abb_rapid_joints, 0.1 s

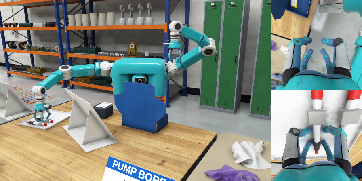R joints 57 80 -69 60 100 -74 51, 464 -628 816, 1 -1 -100, 51 -86 1, 42, tips 0 -28 123, 29 0 123, 0 28 123, -30 0 123. L joints 124 83 -69 109 -45 115 -70, 302 289 1224, -1 0 -100, -70 -71 0, 36, tips 0 25 123, 25 0 123, 0 -24 123, -24 0 123. Torso joints 387. Base. Camera 1894 339 1454, -95 -19 -26, -19 98 -2
T_ROB_R: MoveAbsJ [56.8,80.0,-69.4,60.4,99.6,-73.6,51.0], vmax, fine, tool0;
T_ROB_R: g_MoveTo 42.4;
T_ROB_R: Set_thumb [0.0,-27.8,123.1];
T_ROB_R: Set_index [29.3,0.0,123.0];
T_ROB_R: Set_middle [0.0,28.0,123.2];
T_ROB_R: Set_ring [-29.5,0.0,123.0];
T_ROB_L: MoveAbsJ [123.9,82.9,-68.8,108.5,-44.7,115.3,-69.9], vmax, fine, tool0;
T_ROB_L: g_MoveTo 36.0;
T_ROB_L: Set_thumb [0.0,25.0,122.8];
T_ROB_L: Set_index [25.0,0.0,122.9];
T_ROB_L: Set_middle [0.0,-24.4,122.7];
T_ROB_L: Set_ring [-24.5,0.0,123.2];
Set_torso [386.8];
Set_base [0.0,0.0,0.0];

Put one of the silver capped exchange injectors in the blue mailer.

T_ROB_R: MoveAbsJ [56.6,79.7,-69.6,60.0,99.6,-73.4,50.7], vmax, fine, tool0;
T_ROB_R: g_MoveTo 33.5;
T_ROB_R: Set_thumb [0.0,-22.8,123.1];
T_ROB_R: Set_index [24.3,0.0,123.0];
T_ROB_R: Set_middle [0.0,23.0,123.2];
T_ROB_R: Set_ring [-24.5,0.0,123.0];
T_ROB_L: MoveAbsJ [124.0,82.7,-68.8,108.4,-44.7,115.3,-69.9], vmax, fine, tool0;
T_ROB_L: g_MoveTo 36.1;
T_ROB_L: Set_index [24.5,0.0,122.9];
T_ROB_L: Set_middle [0.0,-24.2,122.6];
T_ROB_L: Set_ring [-24.2,0.0,123.2];
